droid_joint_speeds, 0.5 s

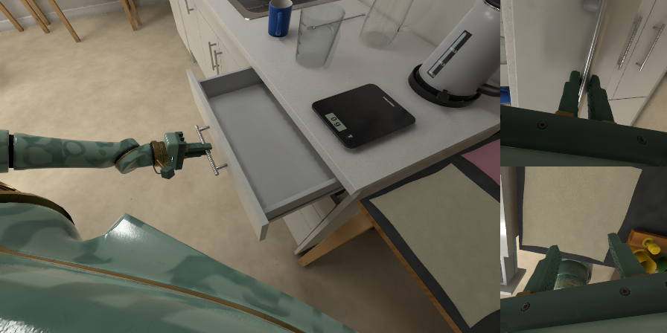R joints -11 134 17 115 -77 77 25, 423 -336 1072, 1 0 -100, -25 -97 0, 61. L joints 15 75 -54 104 -135 -21 -71, 436 311 804, 70 -60 -38, -28 25 -93, 12. Torso joints 301. Base. Head 25 58. Camera 144 29 1322, 48 22 -85, 42 -91 0

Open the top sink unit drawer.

[0.00, 0.00, 0.00, 0.00, 0.00, 0.00, 0.00, 0.45, -0.07, 0.06, 0.02, 0.00, 0.06, -0.09, -0.01, 1.00, 0.000, 0.000, 0.000, 0.000, 0.00, 0.00]
